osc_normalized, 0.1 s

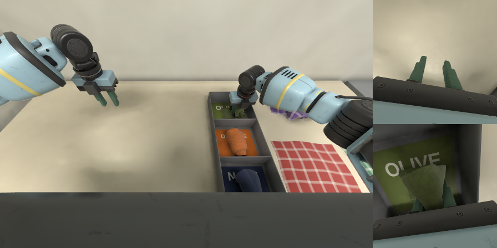R 621 -253 834, 8 -5 -100, 3 -100 5, 25. L 531 287 984, 1 0 -100, 1 -100 0, 36. Base. Head 0 54. Camera 165 0 1349, 59 0 -81, 0 -100 0

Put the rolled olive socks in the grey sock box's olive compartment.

[0.000, 0.016, -0.003, -0.071, 0.000, 0.001, 0.57, 0.000, 0.000, 0.000, 0.000, 0.000, 0.000, 0.34, 0.000, 0.000, 0.000, 0.000, 0.000]
